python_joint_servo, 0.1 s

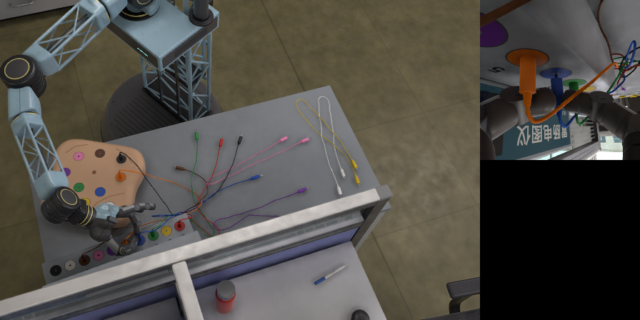R joints 2 96 91 72 -55 67 -150, 632 600 129, -44 57 -69, -83 -55 8, 4, tips 0 -16 158, 30 96 175, 0 11 162, -30 97 175. Torso joints 543. Base. Camera 952 1186 1811, -39 -28 -88, -67 74 6
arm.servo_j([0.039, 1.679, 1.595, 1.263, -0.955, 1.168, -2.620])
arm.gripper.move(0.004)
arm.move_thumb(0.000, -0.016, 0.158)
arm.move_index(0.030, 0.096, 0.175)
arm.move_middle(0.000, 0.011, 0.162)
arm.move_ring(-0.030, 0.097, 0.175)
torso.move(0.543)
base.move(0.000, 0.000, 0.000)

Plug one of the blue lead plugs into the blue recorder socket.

arm.servo_j([0.039, 1.680, 1.593, 1.262, -0.954, 1.170, -2.619])
arm.gripper.move(0.000)
arm.move_thumb(0.000, -0.015, 0.156)
arm.move_index(0.030, 0.117, 0.163)
arm.move_middle(0.000, 0.010, 0.157)
arm.move_ring(-0.030, 0.118, 0.163)
